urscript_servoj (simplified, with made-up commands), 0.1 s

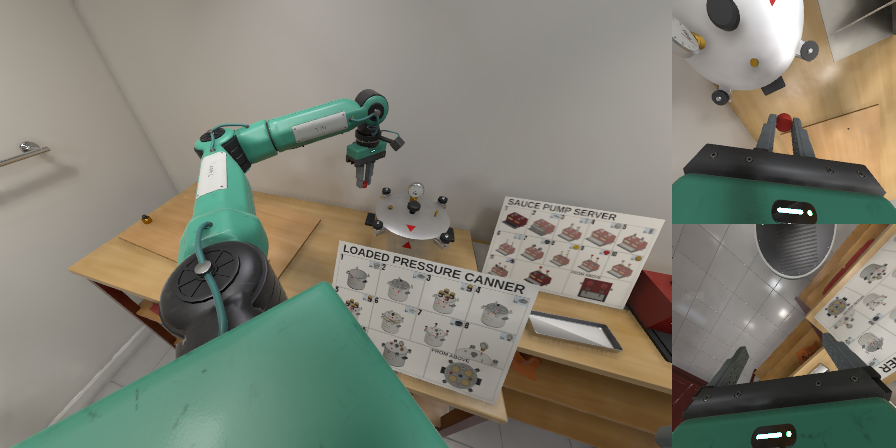R joints 107 44 -83 129 -69 97 -93, 397 -148 1146, 0 0 -100, 0 100 0, 110. L joints 97 81 -84 102 -86 102 -65, 497 533 1097, 0 0 -100, -100 -7 0, 22. Torso joints 656. Base. Head 57 41. Camera 100 72 1455, 41 63 -66, 84 -54 0
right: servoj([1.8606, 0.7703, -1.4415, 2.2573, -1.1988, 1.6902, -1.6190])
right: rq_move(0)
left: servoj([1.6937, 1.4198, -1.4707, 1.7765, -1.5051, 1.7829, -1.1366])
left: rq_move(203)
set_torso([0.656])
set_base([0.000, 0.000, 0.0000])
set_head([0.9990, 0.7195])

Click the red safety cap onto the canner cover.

right: servoj([1.8596, 0.7704, -1.4421, 2.2585, -1.1998, 1.6889, -1.6182])
left: servoj([1.7345, 1.2998, -1.5188, 1.6971, -1.5014, 1.7692, -1.0964])
left: rq_move(255)
set_base([0.000, 0.000, 0.0001])
set_head([0.9974, 0.7196])
